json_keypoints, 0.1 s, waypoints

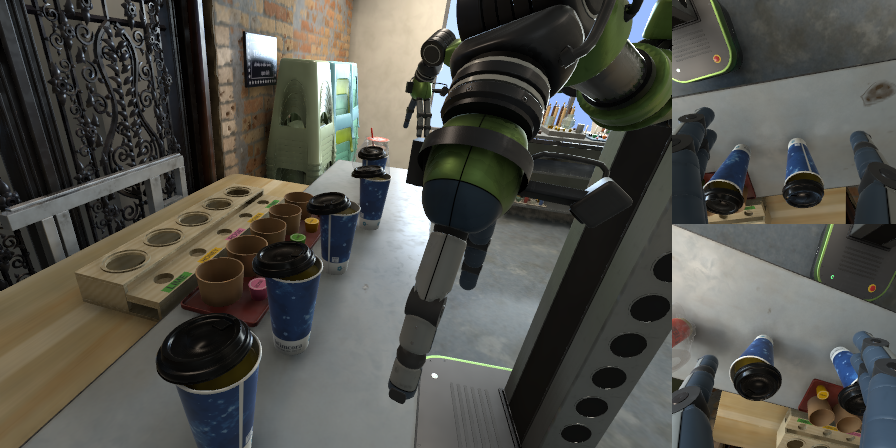R 340 -391 260, 1 0 -100, -33 94 0, 126, tips 0 -75 146, 12 74 147, -12 74 147. L 342 509 260, 0 0 -100, 34 94 0, 126, tips 0 75 145, 12 -74 147, -12 -74 147. Base. Camera 395 741 438, 13 -89 -43, -98 -18 7
{"right": {"points": [339.2, -390.9, 380.1, 364.4, -459.5, 260.2, 315.5, -321.9, 260.1], "thumb": [0.0, -74.9, 145.6], "index": [11.5, 73.6, 146.7], "middle": [-11.5, 73.6, 146.7]}, "left": {"points": [341.9, 508.4, 380.0, 367.4, 577.4, 260.4, 317.2, 440.2, 259.7], "thumb": [0.0, 75.2, 145.4], "index": [11.5, -74.1, 146.5], "middle": [-11.5, -74.1, 146.5]}, "base": [0.0, 0.0, 0.000]}

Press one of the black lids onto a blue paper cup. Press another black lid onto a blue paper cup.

{"right": {"points": [339.7, -390.5, 380.0, 364.8, -459.3, 260.1, 316.4, -321.5, 259.9]}, "left": {"points": [342.6, 508.7, 379.6, 367.9, 577.7, 259.9, 317.8, 440.5, 259.3]}, "base": [74.2, 6.2, -0.033]}
